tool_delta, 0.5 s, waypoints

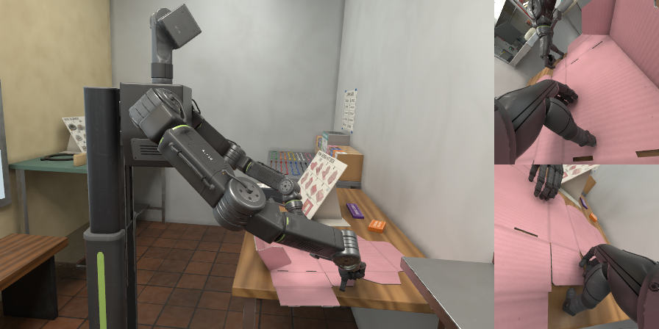R 304 502 878, 8 99 12, 51 -14 85, 28, tips 13 11 91, 13 68 91, 5 37 62, -9 33 56, -18 33 50. L 198 489 1126, 1 100 -2, -37 2 93, 71, tips 13 3 105, 18 -81 105, 3 -81 105, -10 -81 102, -24 -81 89. Base. Camera 503, 1 19 98, 100 -4 0

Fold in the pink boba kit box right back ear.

R506510500489500500501t501500500i500499500m500500500r500500500l500500500 L501500511501501500485t501484501i500500500m498500501r500500500 B500500500
